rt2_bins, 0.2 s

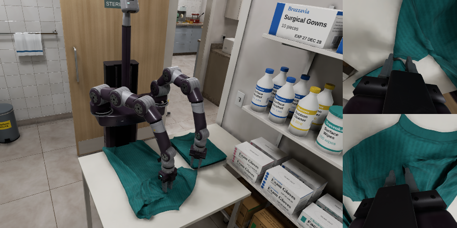R 525 31 836, 11 2 -99, 21 -98 0, 28. L 465 253 879, -1 -1 -100, -68 -73 1, 36. Base. Camera 1294 -497 1815, -73 48 -48, 49 86 10

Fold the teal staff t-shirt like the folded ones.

0 125 131 139 131 129 124 178 128 128 128 128 128 128 158 128 128 128
